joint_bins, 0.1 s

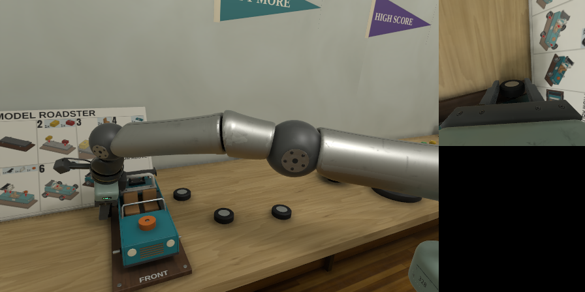R joints 3 77 -8 22 -11 59 -31, 855 -130 895, 35 -31 -88, 44 -78 45, 54. Torso joints 516. Base. Camera 504 402 1250, 10 -95 -31, -99 -11 3

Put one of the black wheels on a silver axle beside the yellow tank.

129 136 127 110 127 141 127 102 128 128 128 128
